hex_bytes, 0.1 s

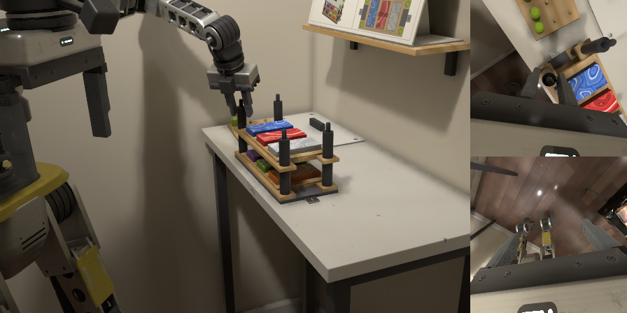R -186 170 488, 0 100 0, -37 0 -93, 110. L -3 341 1162, 16 94 31, 90 0 -44, 31. Base. Camera 465, -2 37 93, 100 5 0

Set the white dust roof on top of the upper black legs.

8008008008008008000008237FF79D800800800B8E800800800
